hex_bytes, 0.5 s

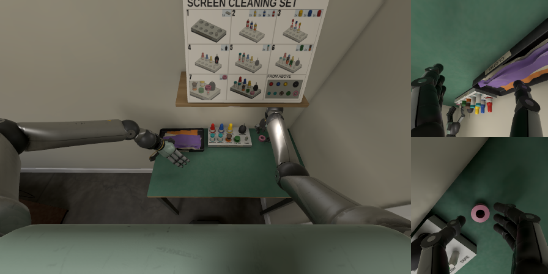R 364 734 540, 10 99 8, 74 -2 -67, 52, tips 0 -36 145, 23 34 146, 0 34 146, -23 34 146. L -149 690 389, 39 89 23, -52 1 85, 126, tips 0 75 145, 23 -74 147, 0 -74 147, -23 -74 147. Base. Head 0 54. Camera 784, 0 81 58, 100 0 0

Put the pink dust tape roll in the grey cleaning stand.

80080083380080080094C800800800800800800800800800800800800800800800800800800000800800800800800800800800800800800800800800800800800
